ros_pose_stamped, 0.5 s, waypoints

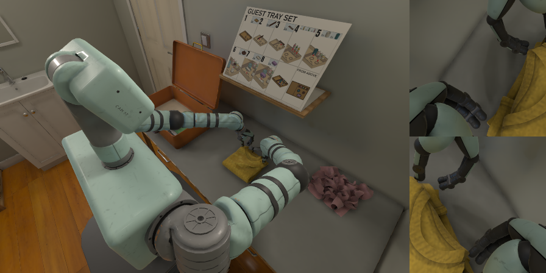R 584 -54 37, -14 0 -99, 93 33 -14, 22, tips 13 22 105, 18 56 105, 4 57 105. L 595 77 37, -14 0 -99, -93 34 13, 22, tips 12 -22 105, 17 -57 105, 3 -56 106. Base. Camera 5 -332 836, 42 55 -72, 75 -66 -7
right_pose: {position: {x: 0.5844, y: -0.0543, z: 0.0368}, orientation: {x: -0.576, y: -0.815, z: 0.044, w: 0.058}}
right_gripper: {position: 0.0221}
right_thumb: {thumb_x: 0.0130, thumb_y: 0.0220, thumb_z: 0.1046}
right_index: {index_x: 0.0175, index_y: 0.0563, index_z: 0.1053}
right_middle: {middle_x: 0.0037, middle_y: 0.0569, middle_z: 0.1053}
left_pose: {position: {x: 0.5948, y: 0.0769, z: 0.0367}, orientation: {x: 0.573, y: -0.816, z: -0.042, w: 0.056}}
left_gripper: {position: 0.0221}
left_thumb: {thumb_x: 0.0122, thumb_y: -0.0218, thumb_z: 0.1046}
left_index: {index_x: 0.0174, index_y: -0.0566, index_z: 0.1051}
left_middle: {middle_x: 0.0034, middle_y: -0.0564, middle_z: 0.1055}
base: {forward: 0.0000, left: 0.0000, turn_left: 0.000}

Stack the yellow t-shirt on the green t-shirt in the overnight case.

right_pose: {position: {x: 0.6067, y: -0.0713, z: 0.0545}, orientation: {x: -0.529, y: -0.849, z: -0.005, w: -0.014}}
right_gripper: {position: 0.0264}
right_thumb: {thumb_x: 0.0130, thumb_y: 0.0198, thumb_z: 0.1046}
right_index: {index_x: 0.0176, index_y: 0.0586, index_z: 0.1053}
right_middle: {middle_x: 0.0037, middle_y: 0.0592, middle_z: 0.1053}
left_pose: {position: {x: 0.6118, y: 0.0917, z: 0.0540}, orientation: {x: 0.526, y: -0.851, z: 0.005, w: -0.016}}
left_gripper: {position: 0.0264}
left_thumb: {thumb_x: 0.0122, thumb_y: -0.0197, thumb_z: 0.1045}
left_index: {index_x: 0.0174, index_y: -0.0589, index_z: 0.1051}
left_middle: {middle_x: 0.0034, middle_y: -0.0586, middle_z: 0.1055}
base: {forward: -0.0001, left: 0.0001, turn_left: 0.000}
